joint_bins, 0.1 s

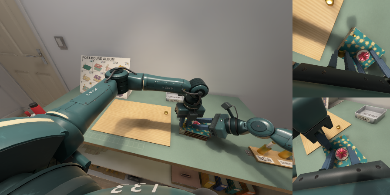R joints 81 42 -98 96 120 -29 -47, 513 -26 58, 19 80 -56, 97 -23 0, 40. L joints 90 18 -93 88 -90 88 100, 473 31 58, 0 1 -100, 50 -87 -1, 20. Torso joints 309. Base. Head 29 36. Camera 106 43 453, 71 39 -59, 49 -87 0

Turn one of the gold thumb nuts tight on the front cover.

128 128 128 128 128 128 128 71 128 128 128 128 128 128 89 0 128 128 128 128 128 128
